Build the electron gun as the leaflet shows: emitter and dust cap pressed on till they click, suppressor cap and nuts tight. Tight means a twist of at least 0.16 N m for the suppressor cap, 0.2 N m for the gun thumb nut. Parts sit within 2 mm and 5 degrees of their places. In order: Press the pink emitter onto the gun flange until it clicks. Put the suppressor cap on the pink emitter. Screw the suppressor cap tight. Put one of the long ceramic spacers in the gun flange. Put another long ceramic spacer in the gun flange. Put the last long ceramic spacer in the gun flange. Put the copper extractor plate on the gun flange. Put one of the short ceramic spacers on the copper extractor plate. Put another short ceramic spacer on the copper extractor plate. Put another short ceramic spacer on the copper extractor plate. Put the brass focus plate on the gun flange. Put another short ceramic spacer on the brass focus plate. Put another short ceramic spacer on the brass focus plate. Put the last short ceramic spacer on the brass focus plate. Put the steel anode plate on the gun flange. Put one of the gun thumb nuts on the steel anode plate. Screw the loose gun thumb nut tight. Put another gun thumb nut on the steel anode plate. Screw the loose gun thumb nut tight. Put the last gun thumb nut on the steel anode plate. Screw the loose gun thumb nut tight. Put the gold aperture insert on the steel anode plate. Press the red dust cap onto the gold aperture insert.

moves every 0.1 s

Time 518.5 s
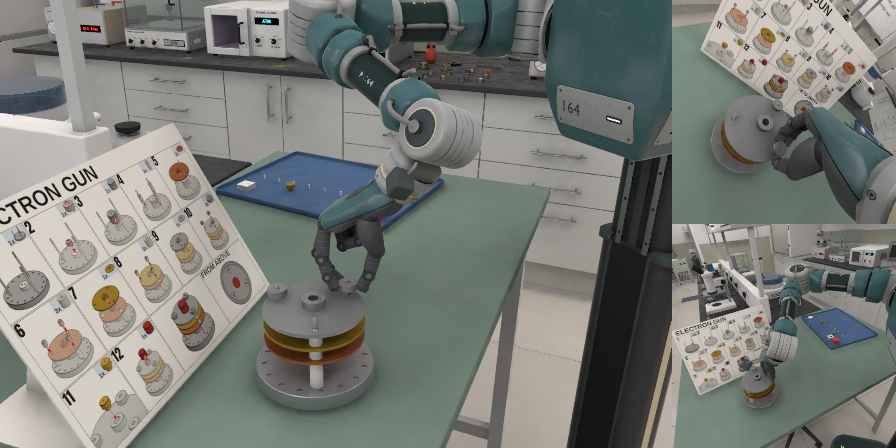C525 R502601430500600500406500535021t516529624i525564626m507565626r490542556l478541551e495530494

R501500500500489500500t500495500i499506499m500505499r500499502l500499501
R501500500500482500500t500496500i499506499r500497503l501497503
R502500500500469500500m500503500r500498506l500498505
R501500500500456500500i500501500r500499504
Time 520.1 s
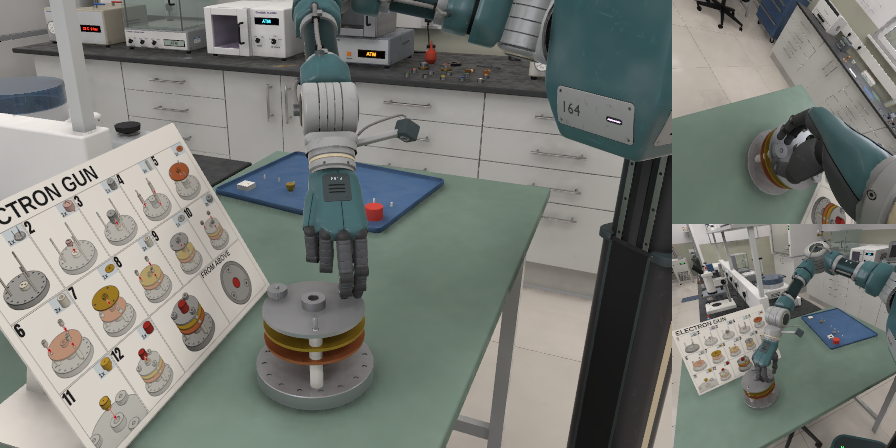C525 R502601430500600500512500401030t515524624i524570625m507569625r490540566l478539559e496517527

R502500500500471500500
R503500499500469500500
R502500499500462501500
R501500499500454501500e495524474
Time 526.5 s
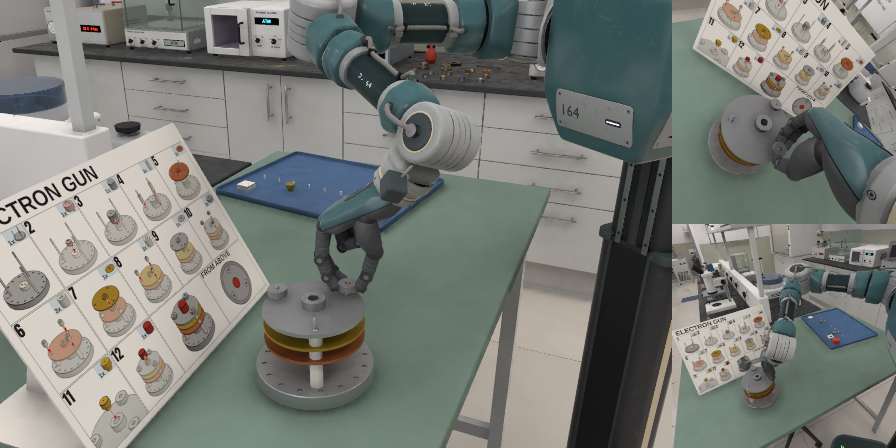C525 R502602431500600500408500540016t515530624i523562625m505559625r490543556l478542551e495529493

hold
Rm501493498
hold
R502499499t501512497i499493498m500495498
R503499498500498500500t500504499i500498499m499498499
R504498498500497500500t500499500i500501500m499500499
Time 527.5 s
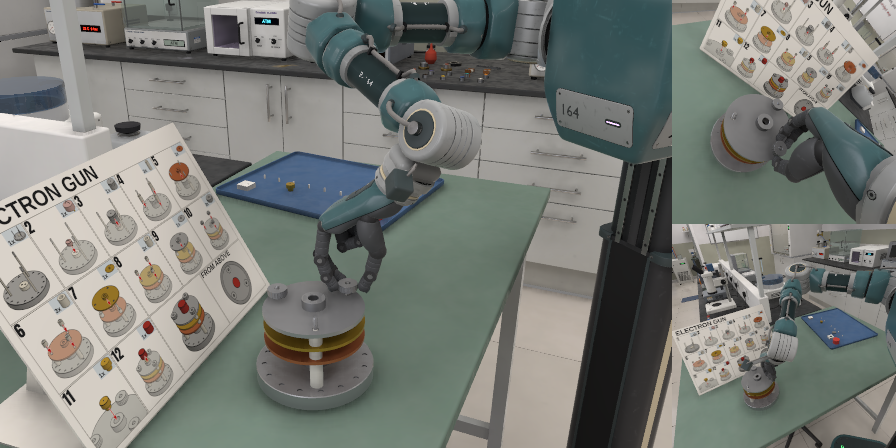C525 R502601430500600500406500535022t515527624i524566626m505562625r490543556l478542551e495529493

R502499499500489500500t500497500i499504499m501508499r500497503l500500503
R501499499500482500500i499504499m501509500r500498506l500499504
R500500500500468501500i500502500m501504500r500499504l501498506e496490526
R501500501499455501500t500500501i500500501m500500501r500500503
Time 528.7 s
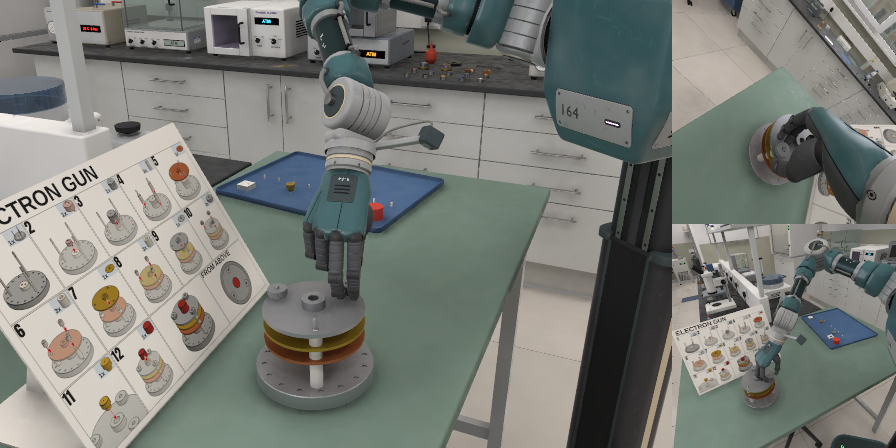C525 R503602430500600501482501402030t515524625i523569625m506569625r490540565l478540559e497511524

R499498499499480500500e504484492
R499499500500482500500e498508504
R500500500500482501500
R501501500500480501500e492543518
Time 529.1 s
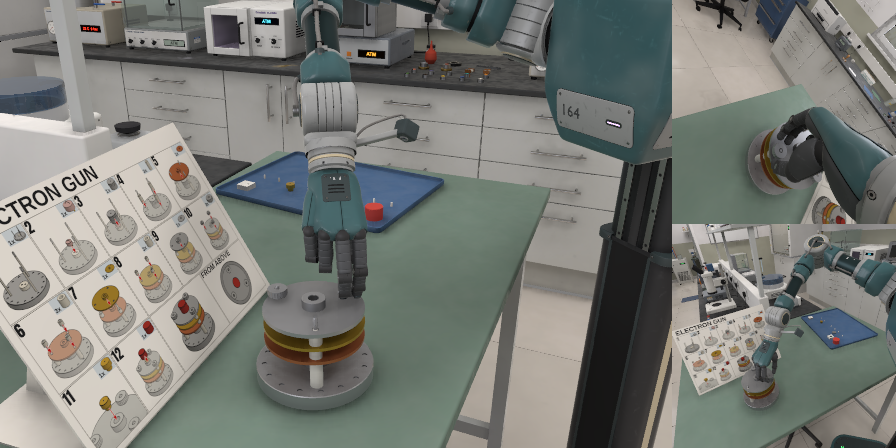C525 R502601430500600501510501401030t515524625i523569625m506569625r490540566l479539560e497512524

R502500500500473500500e492557517
R501500501500466500500e494560507
R501500500500461500500
R501501499500455500500
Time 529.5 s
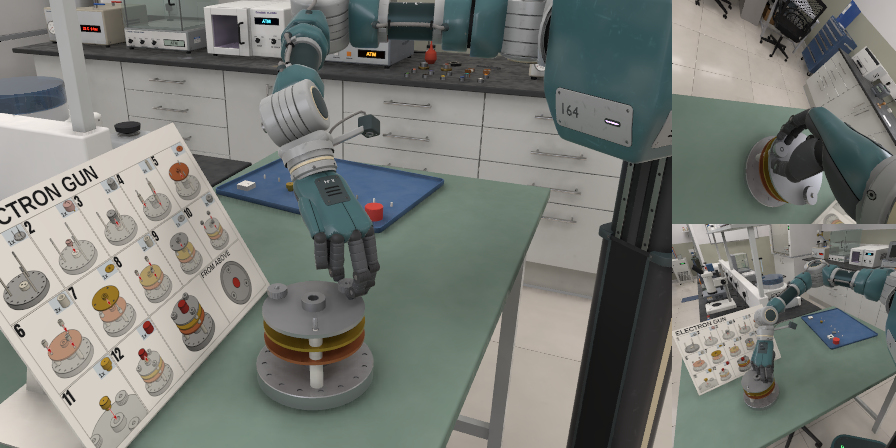C525 R502602431500600501556501417030t515524625i523569625m506569625r490540566l479539560e494534527

R502500498499450501500
R502500499499448501500e497510456
R502500500500448501500
R502500500501448501500
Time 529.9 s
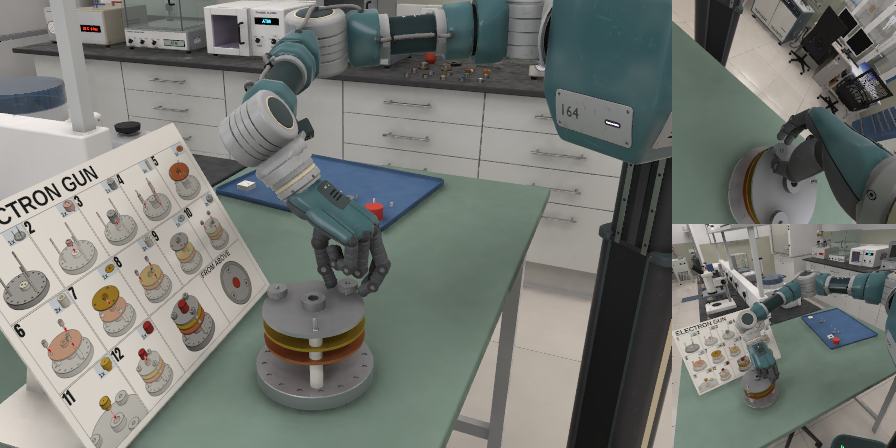C525 R502601430500600499598499479030t515524625i523569625m506569625r490540566l479539560e493539510

R502500499501448501500e505495451
R502500499500448501500e507488454
R501500499500456502500
R500500500501476502500
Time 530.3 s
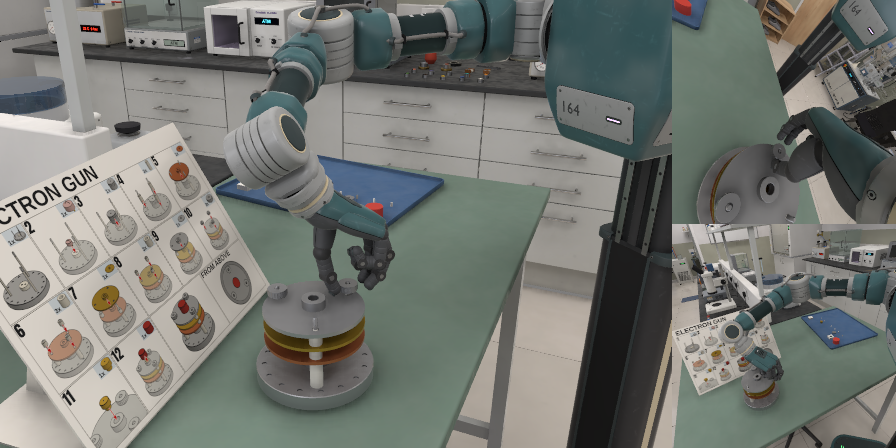C525 R503601430501600499587499550030t515524625i523569625m506569625r490540566l479539560e495537492

hold
hold
hold
R502500499t500506500i500496500m500495500
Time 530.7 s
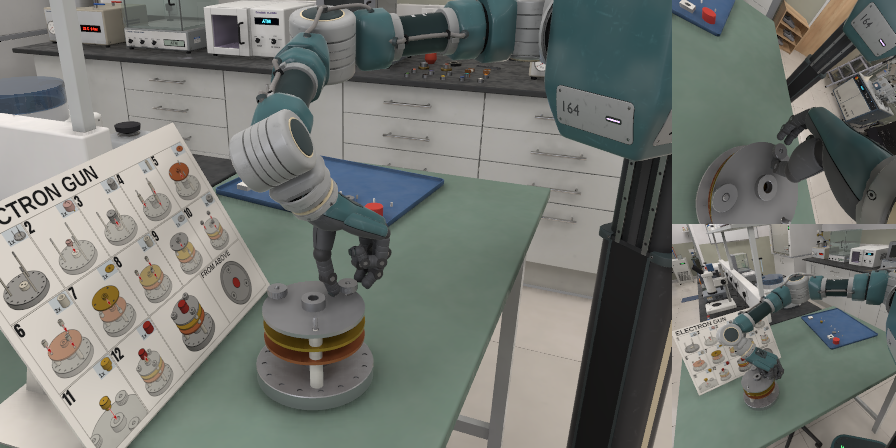C525 R502601430501600500583500555030t515524625i523569625m506569625r490540566l479539560e496537491

R502500499500502501500
Rt500506500i500496500m500495500
R501500500500502500500t500500499i500496500m500495500
R502500500500504500500i500496500m500495500
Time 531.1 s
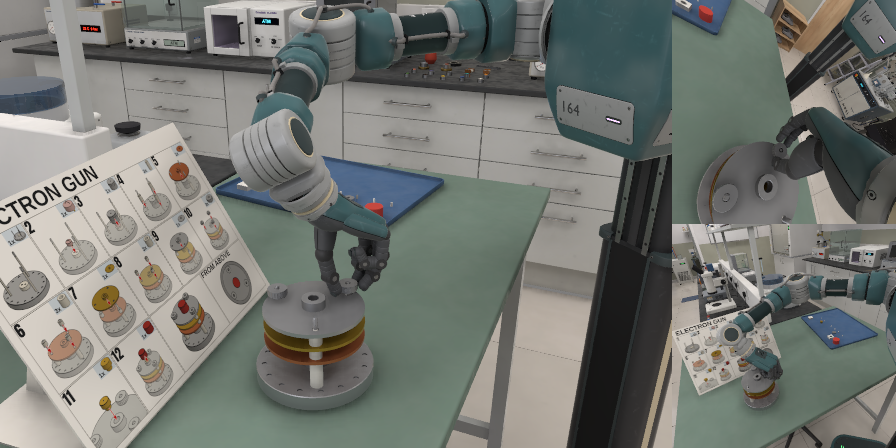C525 R502601430500600500585500553021t515528625i523565625m506564625r490540566l479539560e496537491

R502499500500506500500i500496500m500495500
R501499500500510500500i500496500m500494500
R501499500500517500500i500495500m500499499
R501500500500531500500t501506499i500498499m500497498l500500499e496503523
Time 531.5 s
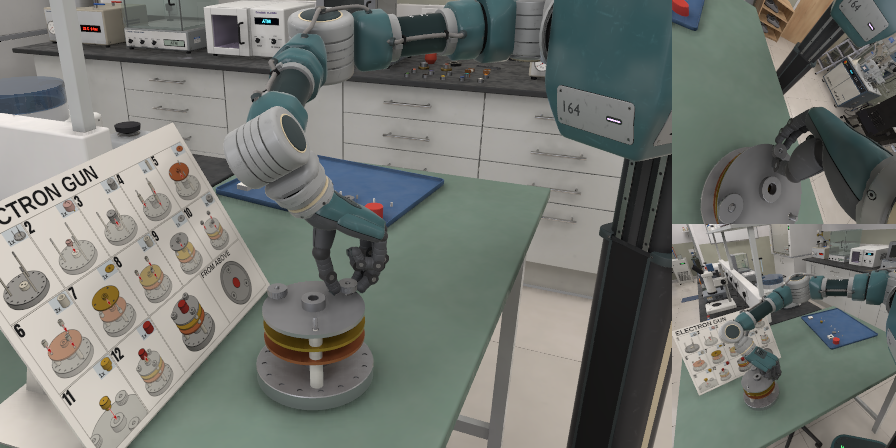C525 R502601430500600500592500538019t514526624i524561626m506560626r490540566l479539560e495538494

R500500500500544500500t502513497i499496498m500495497r500500497l500500498
R500500500500550500500t503519495i499494497m500492496l501500497e495499542
R501499500500551500500t503517495m500491496r500500497
R501498500500551500500t503516496i499492498m499490496r500500497l501501497
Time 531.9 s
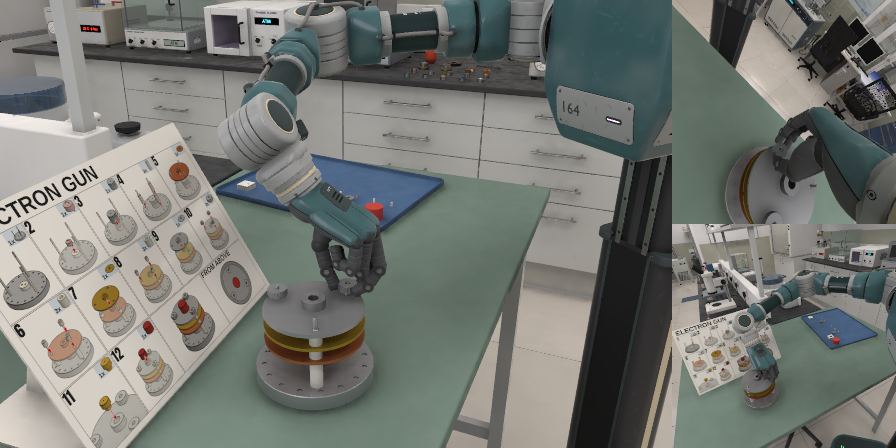C525 R502602430499600500595501469017t514529624i524561625m506560625r490540563l479539557e493538512

R501498501500551499500r500500497e502490543
R501499501500550500500l500500498
R502499500499549500500i498491497r500500497l500500498e505475531
R502498500499541500500
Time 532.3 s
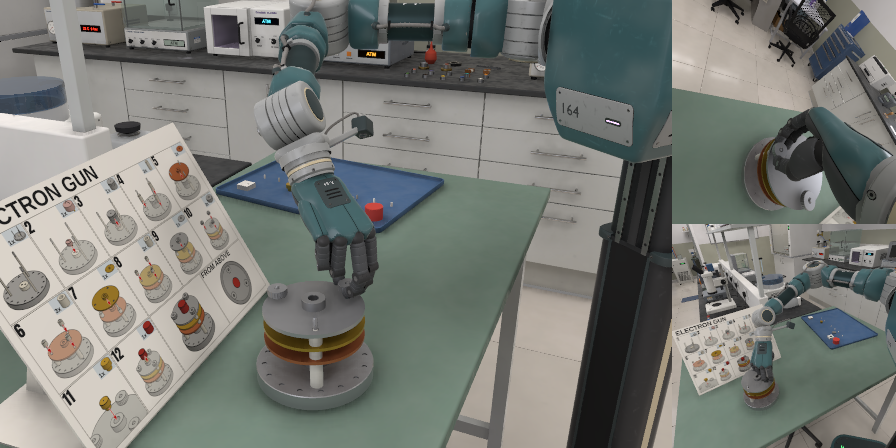C525 R502602430500600501548501412016t514530624i524561626m505560626r490540560l479539555e495531527

R502498501500531500500t504515496r500501497l500501498
R502499500500527500500
R503499501500526500500e502482501
R504499501500526500500r499501499l500501498e500501505
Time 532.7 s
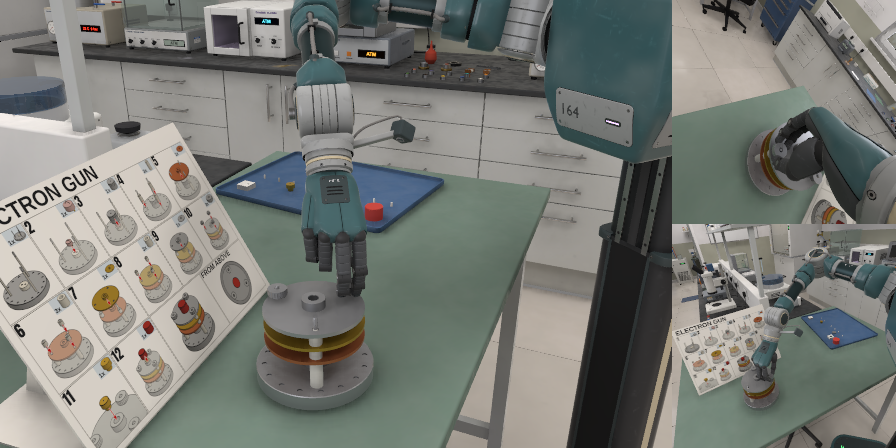C525 R502602430500600500506500400016t515530624i524561626m505560626r490541557l479540553e496521529

R504499501500527500500e500516506
R503499501500528500500e499517504
R504499501501531500500r500501499
R504500500501539500500
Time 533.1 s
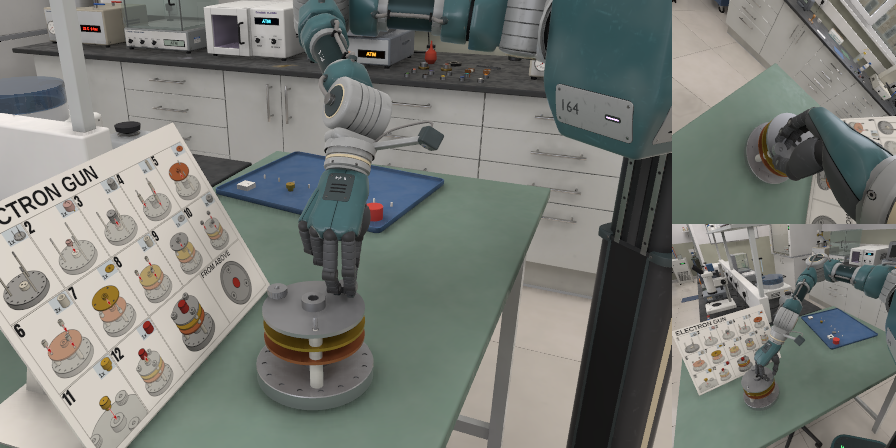C525 R502602430501600500463500407016t515530624i524562626m505561626r490542557l478541551e495528531

R504499500501545500500e495515477
R504499500501548500500e494512466
R504500500501550501500e495511457
R504500499501551501500e497510452
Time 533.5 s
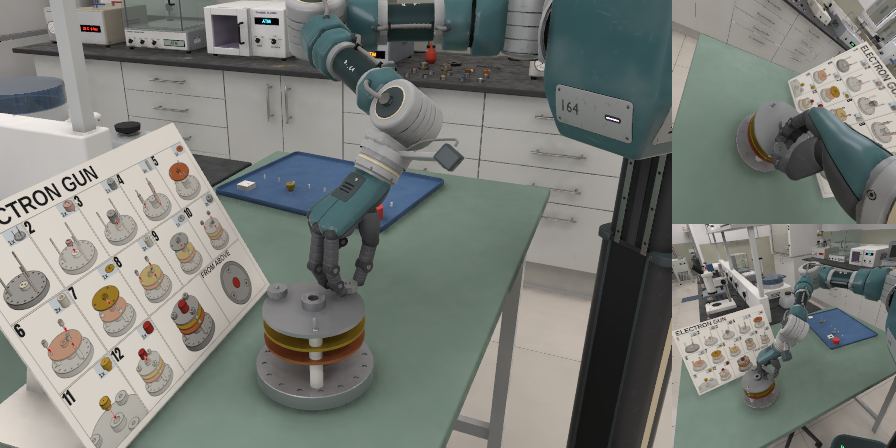C525 R502602430501600499411500454016t515531624i524562626m505560626r490542556l478541551e493534517

R503499499501551500500e501513451
R503500499501551499500t501513495i498489496r500501500l500501500e504508452
R504500499502550499500e506489451
R504499499502550500500
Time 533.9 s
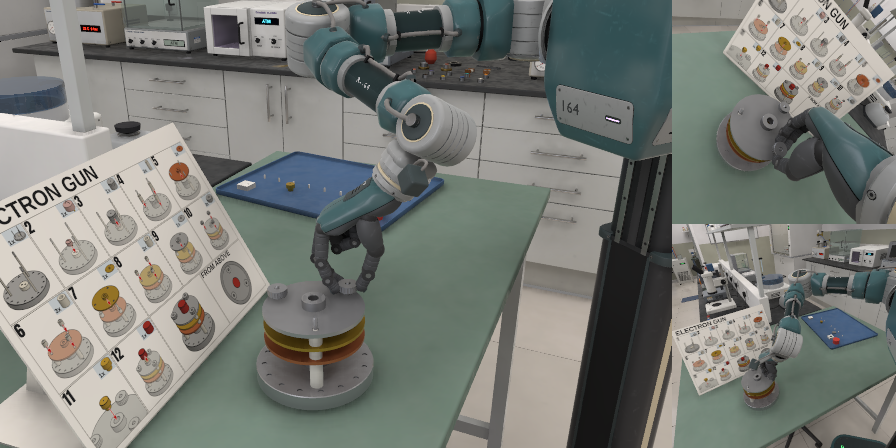C525 R502602430501600499404501528016t515530624i524562625m505560625r490543556l478542551e494534497

R504499499502543500500
R504499499501523500500
hold
hold
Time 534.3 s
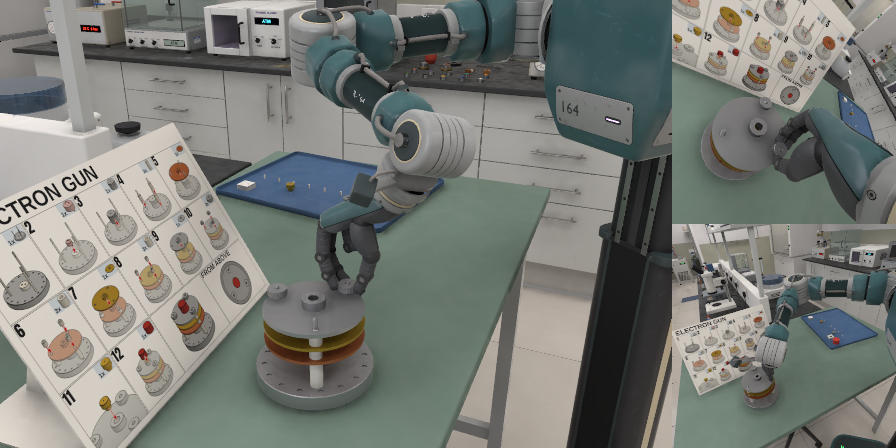C525 R502602430500600500422500563016t515530623i524562625m505560625r490543556l478542551e496538490

R502499500500500500500
hold
R502499499
hold
R501500500500500500500
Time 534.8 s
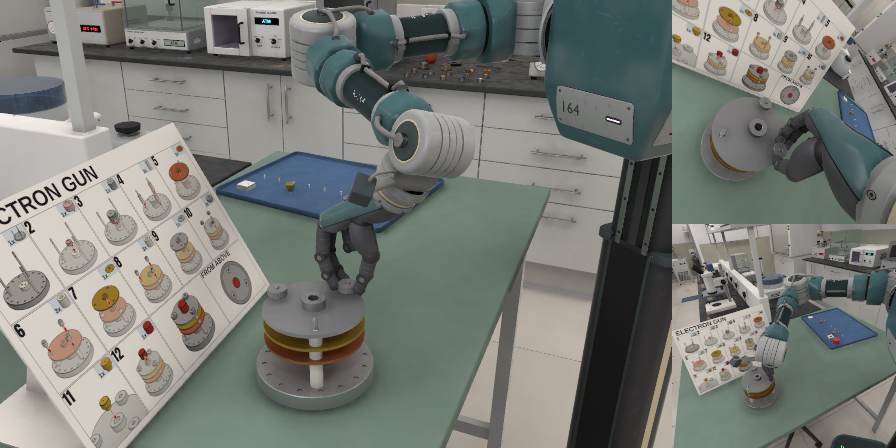C525 R502602430500600499423500563016t515529624i524561625m505559625r490543556l478542551e496538490

hold
R502499499t501515496m500492497
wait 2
R503499499500499500500t500509498i499495499m500496498e500495499
R504498498501497500500t500501500i500499500m500499500e500491498
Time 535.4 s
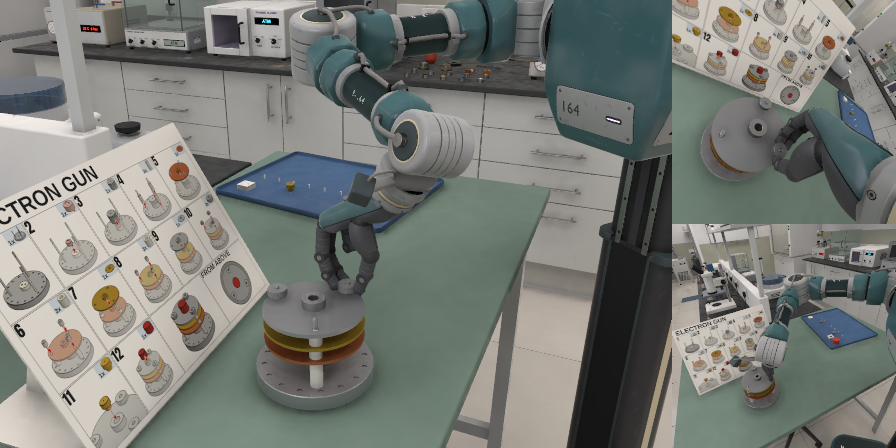C525 R501602430500600499422500563016t515529624i524561625m506559625r490543556l478542551e496537490

R504499498501497500500t500499500i500501500m500501500
R504499499500497500500t500498500i500501500m500501500
R503499499500497500500t500497500i500501499m500501499
R502499499500495500500t500496500i500501499m500501499
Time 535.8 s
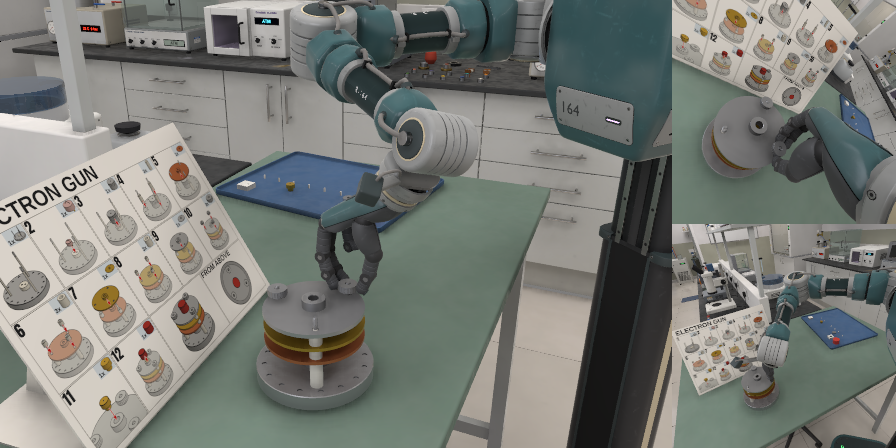C525 R502601430500600500420500559022t515527624i524565626m506562626r490543556l478542551e496536490

R502499499500489500500t500496500i499504499m500508499r500498502l500499501
R502499500500482500500t500498500i499504499m500508499r500499504l501498505
R501500500500469500500i499504500m501508499r500497505l500498503e496487518
R500500500499458500500i500501500m501502500r500499506l501498505
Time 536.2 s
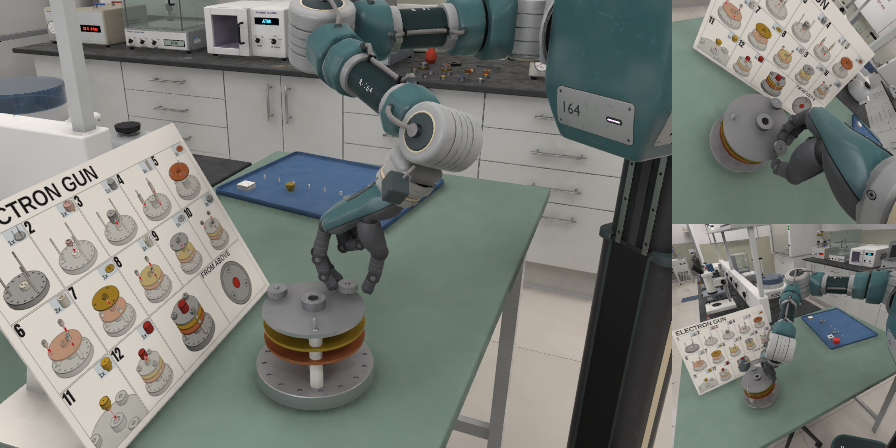C525 R502601430500600500406500533031t515524624i523570625m506570625r490541560l478540554e495532494

R501499500499452501500l500500503
R501500501499451501500m500498501r500501503l500500503e497487541
R501500500499451500500r500500502l500500502
R501499499499451500500m500499500r500500502e501489547
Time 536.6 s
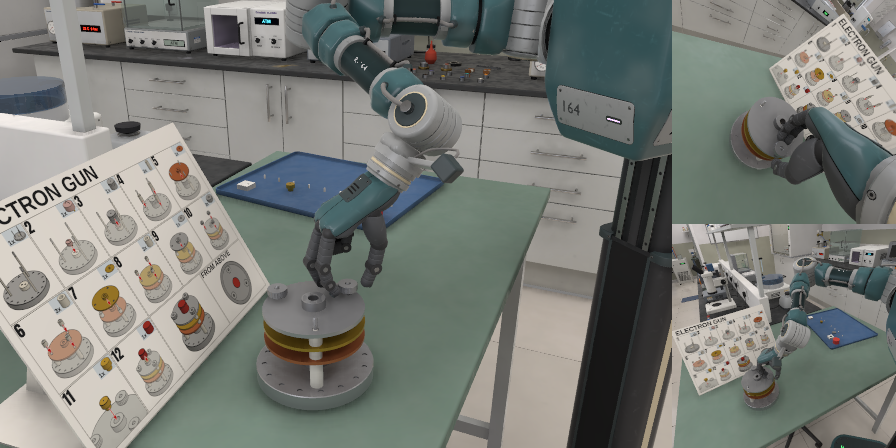C525 R502602430500600500408500462031t515524624i523570625m506570626r490541564l478540558e493527512

R501499500499451501500l501500501
R502499500499452501500l501500501
R501499500499456500500e506486526
R501499499499461499500
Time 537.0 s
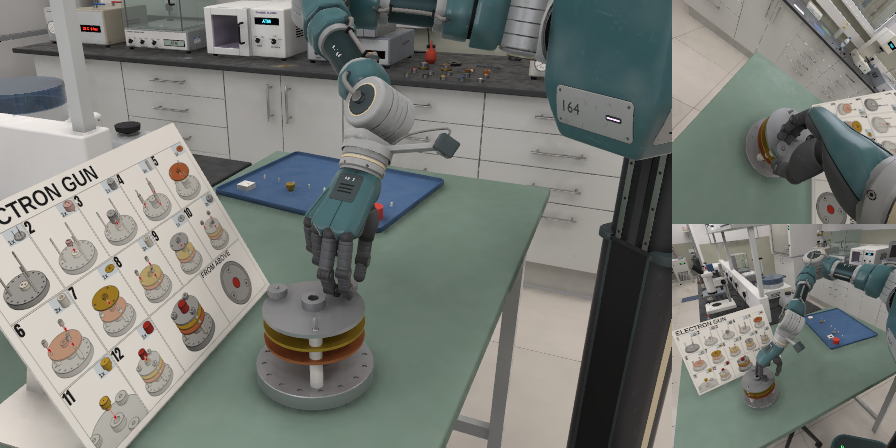C525 R503602430500600501455501411031t515524624i523570625m506569625r490540566l479539559e495521526

R501499498499466500500
R500499499499472500500
R499499499499476500500
R499499499499478501500e499506502
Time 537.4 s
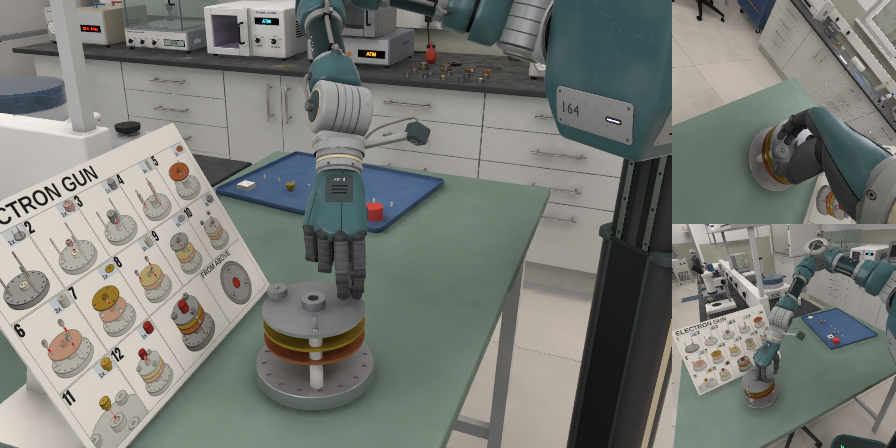C525 R502602430500600500499500400031t515524624i523570625m506569625r490540566l479539559e497513525

R500499499500478501500e495532511
R501500501501473500500e494549513
R501500501500468500500e496552505
R501501500500464500500
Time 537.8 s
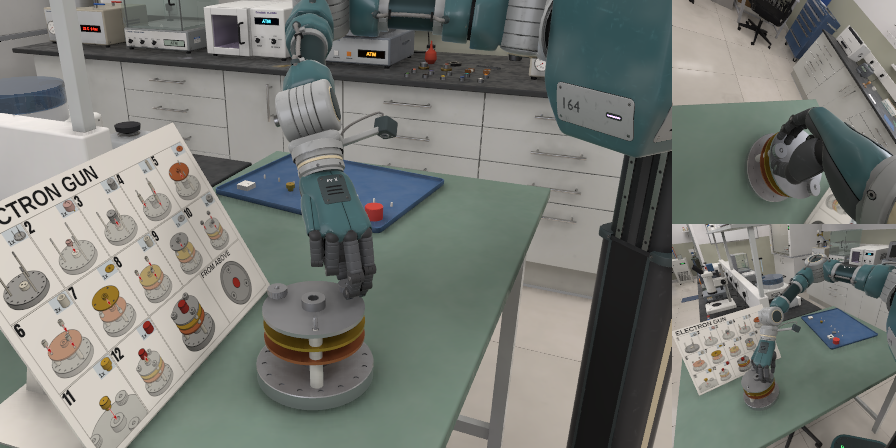C525 R502602430500600501538500408031t515524624i523570625m506569625r490540566l479539559e495529529

R501501499500458501500
R502500499499453501500
R502500499500451500500e497512461
R502500499500455500500
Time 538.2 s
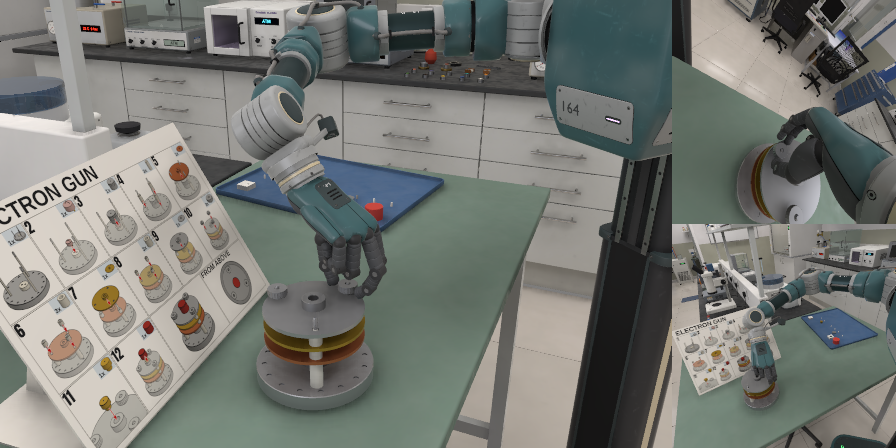C525 R502602430500600500588500452031t515524624i523570625m506569625r490540566l479539559e493539517

R502500499500473500500
hold
hold
hold
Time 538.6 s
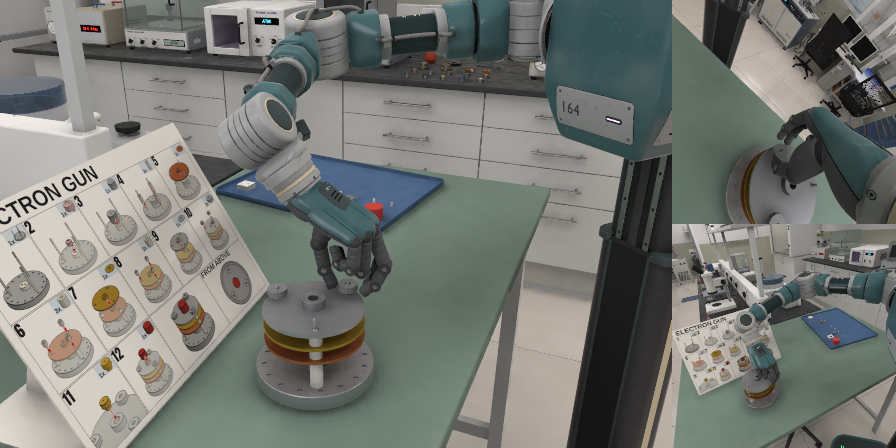C525 R502602430501600500597499474031t515524624i523570625m506569625r490540566l479539559e493540511

Rt500502500i500498500m500497500
R501500499500502501500t500503500i500497500m500495500
R501500499500503501500
Rt500503501i500497501m500495500
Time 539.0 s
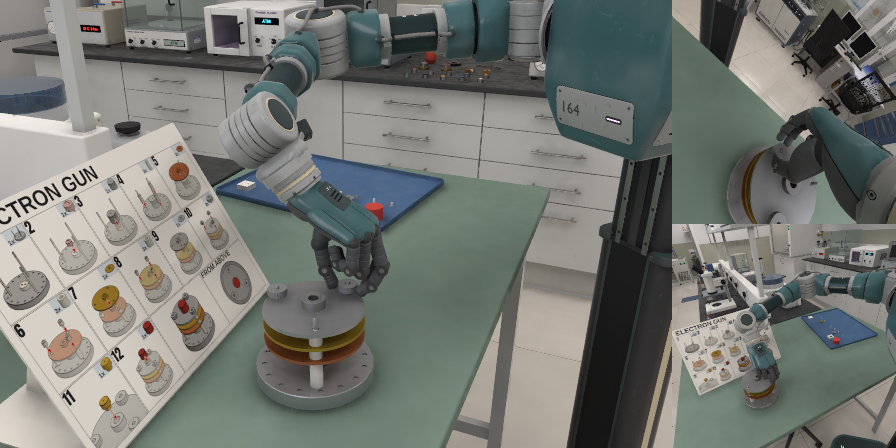C525 R502602430500600500596500472025t515527624i523567625m506565625r490540566l479539559e493540511

R502499500500503500500i500497500m500495500
R502499500500505500500t500503500i500496500m500495500
R501499500500510500500t500500499i500495500m500499500
R501500500500518500500i500496500e500495515
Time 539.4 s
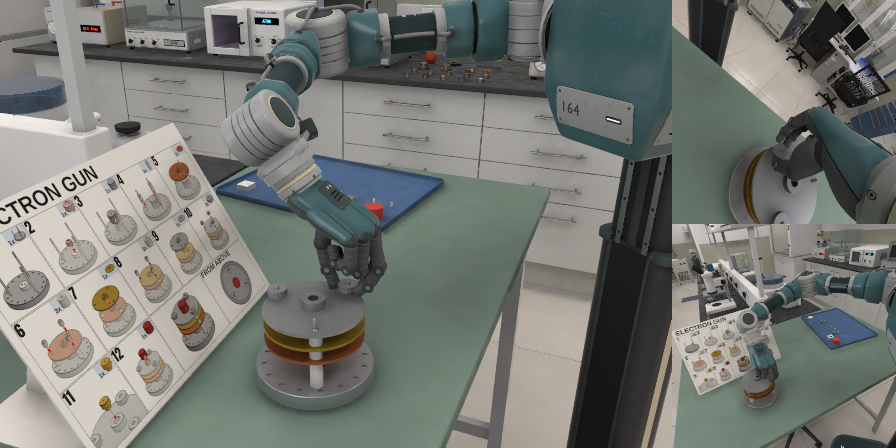C525 R502602430500600500593500464021t515527625i524563625m507562626r490540566l479539559e493540514

R501500500501531500500i500495500m500500499
R501499500501543500500i500499500m500498499
R501499500500548500500t501506499i499497499m500495498e504486534
R500499499499547500500t501513497i499494497m499492497r500500497l500500498e504475525
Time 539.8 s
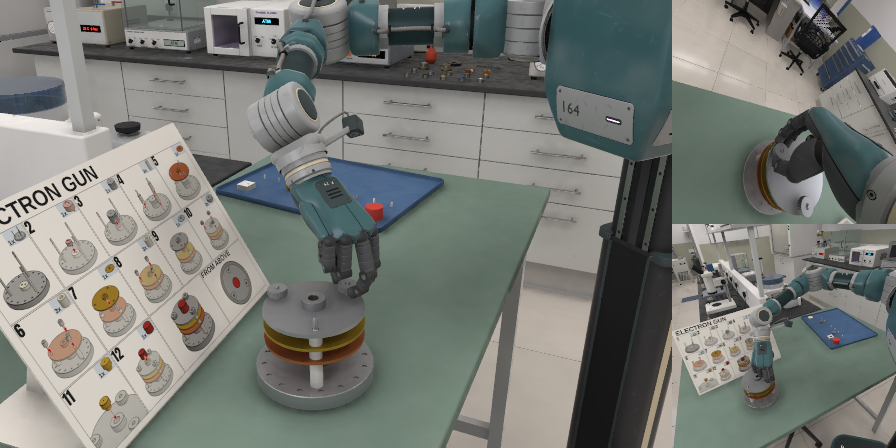C525 R502602430500600501558501418020t515528624i524561626m507563626r490540566l479539559e494535526

R501499499499540500500t502517496i499492497m499490496e504469514
R501499499499532500500t501514496r500500497l501500497
R501499500500528500500t501514496m499490496r500500497e503482504
R501499500500528500500r500500497l501501498e501496505
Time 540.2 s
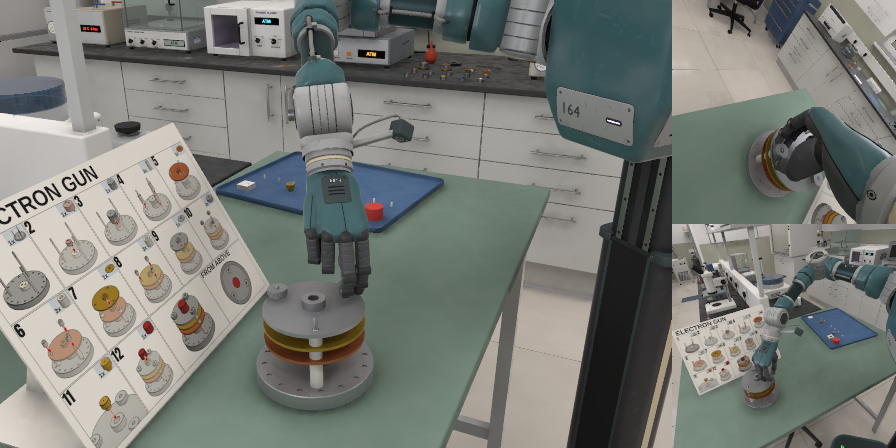C525 R502602430500600500509500400016t515530623i524560625m506562625r490540562l479539556e496523530

R502499500500529500500l500500498
R502500500500530500500m500490496r500500497l500500498
R502500500501532500500
R501500500501539500500i498493498r500501497l500500498
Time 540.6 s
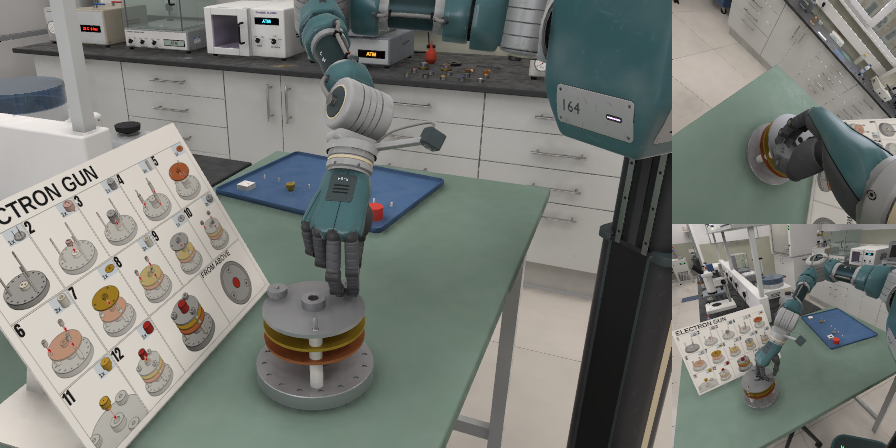C525 R502602430500600500464500407016t515531623i524560625m506563626r490540559l479540554e495527530

R501500500501546500500e495514477
R502500501501549500500
R502500501501550500500r499501499l500501499
R502500501501550500500e498510453
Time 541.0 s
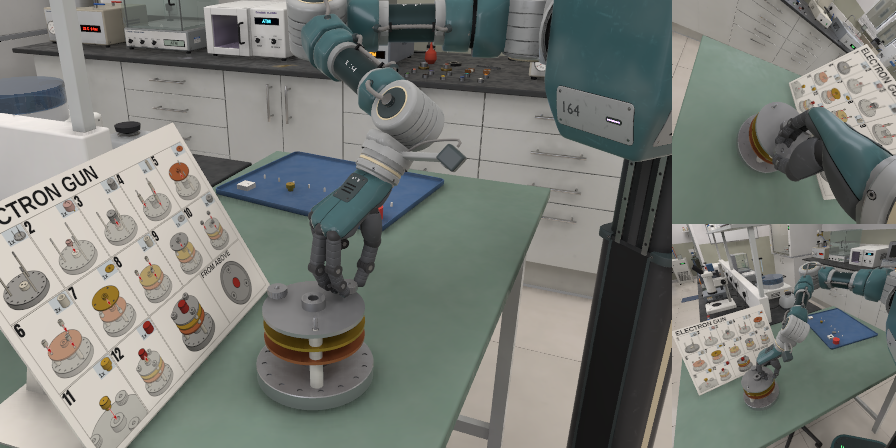C525 R502602429500600499412500453016t515531623i523560625m506563626r490541557l479540552e493534517

R502500501502550500500
R503500501502550499500t500513496i499492497r500501499l500501499e503509454
R504500502502550499500e505491454
R504500502502549499500
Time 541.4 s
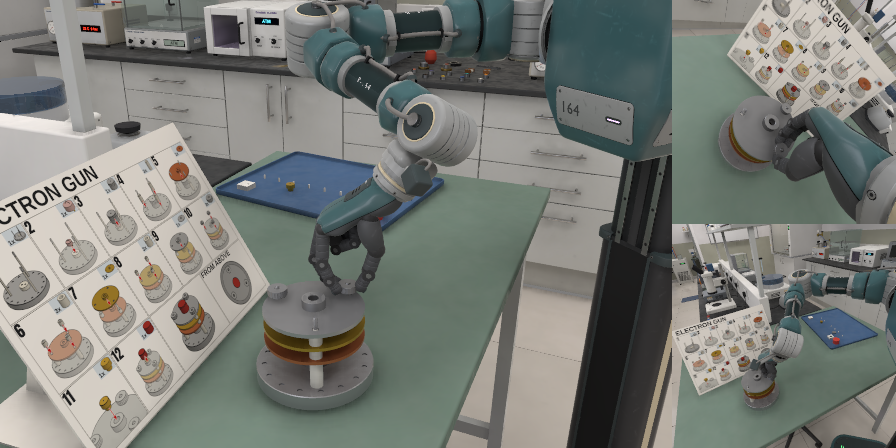C525 R502602430500600498403500525016t516531623i524560625m507563626r490542556l478541551e494535498

R504500501502544499500
R505500501502527499500
hold
R505500501501501499500
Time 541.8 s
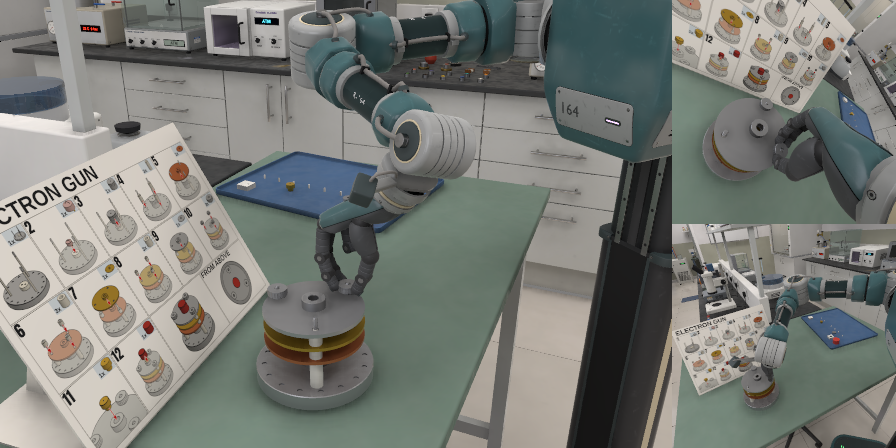C525 R501601430499600499422500563016t516531623i524560625m507563626r490542556l478542551e496538490

hold
R502499500500500500500
hold
hold
